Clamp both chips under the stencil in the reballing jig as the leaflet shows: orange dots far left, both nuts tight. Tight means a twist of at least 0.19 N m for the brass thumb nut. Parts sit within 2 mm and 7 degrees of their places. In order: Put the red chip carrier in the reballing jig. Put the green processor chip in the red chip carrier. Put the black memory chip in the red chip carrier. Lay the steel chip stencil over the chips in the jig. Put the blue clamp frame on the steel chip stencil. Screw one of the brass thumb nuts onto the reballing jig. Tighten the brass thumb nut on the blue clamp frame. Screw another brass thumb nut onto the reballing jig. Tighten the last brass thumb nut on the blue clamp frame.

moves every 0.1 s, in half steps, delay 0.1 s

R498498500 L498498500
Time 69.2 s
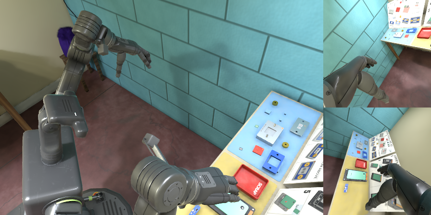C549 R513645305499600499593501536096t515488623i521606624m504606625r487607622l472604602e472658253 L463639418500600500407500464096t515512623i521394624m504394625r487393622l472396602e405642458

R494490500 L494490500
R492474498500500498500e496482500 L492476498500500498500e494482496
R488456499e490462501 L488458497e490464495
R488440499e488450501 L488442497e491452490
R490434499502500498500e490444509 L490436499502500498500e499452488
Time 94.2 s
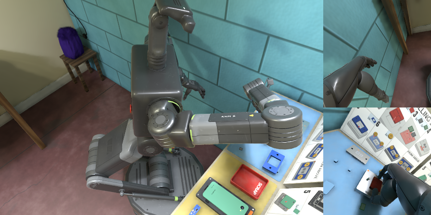C549 R599718396500600499574499433019t517523607i517569608m506545564r490542557l478541552e568635343 L527770501500600500400500492096t515512623i521394624m504394625r487393622l472396602e484668554

hold
hold
R496502498
R494506496500498500500
R494506496
hold
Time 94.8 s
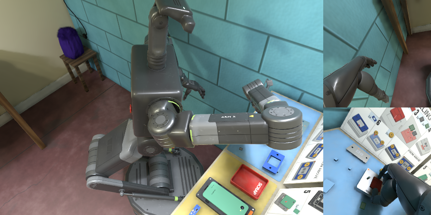C549 R598719396500600499575499433019t517523607i517569608m506545564r490542557l478541552e568636343 L527771501500600500400500492096t515512623i521394624m504394625r487393622l472396602e484669554

hold
hold
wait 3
R500498498
hold
hold
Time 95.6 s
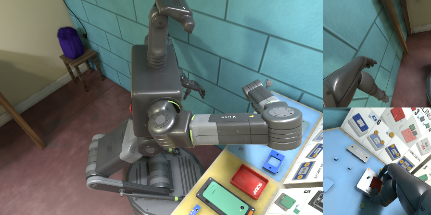C549 R598719396500600499575499434019t517523607i517569608m506545564r490542557l478541552e568636342 L527771501500600500400500492096t515512623i521394624m504394625r487393622l472396602e484669554

R500498498
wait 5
R500502498
R500504498
hold
Rt500503499i501496499
Rt500501500i500499500
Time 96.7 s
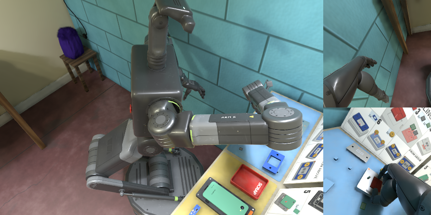C549 R598720396500600499575499434019t517523607i517569608m506545564r490542557l478541552e568636343 L527771501500600500400500492096t515512623i521394624m504394625r487393622l472396602e484669554

Rt500499500i500501500
Rt500498500i500502500
Rt500497500i500503500
Rt499495500i499506500m500499503r500500502l500499502
Rm500500506l500499504
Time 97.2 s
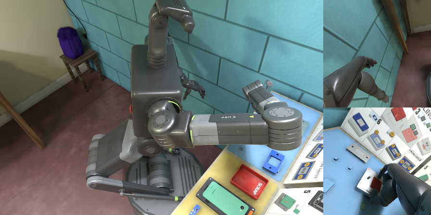C549 R598720396500600499575499434022t517521607i517571608m506545564r490542557l478541552e568636343 L527771501500600500400500492096t515512623i521394624m504394625r487393622l472396602e484669554

Rm500499507r500499506
Rm500500506l500500503
Rr500500503
Rm500500502r500500502l501500502
Rr500500502
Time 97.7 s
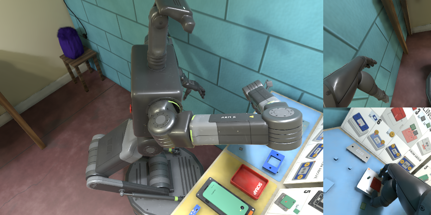C549 R598720396500600499575499434028t516517607i516576608m506544573r490541564l478540557e568636342 L527771501500600500400500492096t515512623i521394624m504394625r487393622l472396602e484669554

Rt499500500m500500501
Rt500500499l500499501
Rr500499501
hold
R498492498l501500501
R498480498500496500500l501500501
R496472500500486500500
R494474504500472500500
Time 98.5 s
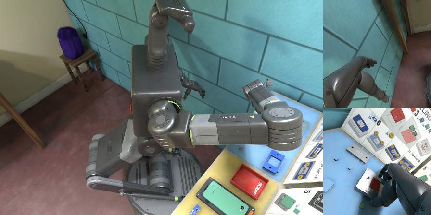C549 R598718396500600499576499435027t516517606i516576608m506544574r490540566l479539560e568636342 L527771501500600500400500492096t515512623i521394624m504394625r487393622l472396602e484669554

R488482509498454500500t501505500i501494500
R485488515498436500500t501511500i501489500e484480467
R481492517498420500500t500502500i500498499e478482455
R479494521498412498500t500503499i500498498m500500497r500500497l500500497e477488447
R479496521498408498500t500499500i500497500m500499500r501500500l500499500e475498443
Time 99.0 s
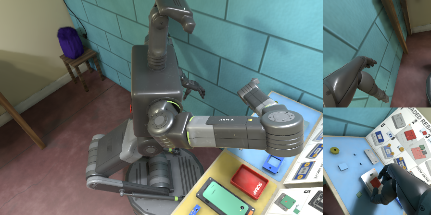C549 R595715399501600497598499478018t517523606i517570608m506544574r490540566l479539560e565631335 L527771501500600500400500492096t515512623i521394624m504394625r487393622l472396602e484669554

R481498521500408498500t501504500m500500501r500500501l500500501e473502443
R481506521500408498500e473502443
R481510519500408498500t500504500e476508453
R483516519500414498500t500501500e484526455
R485520517500424498500i501497499m500500499r500500499l501500499e490528464
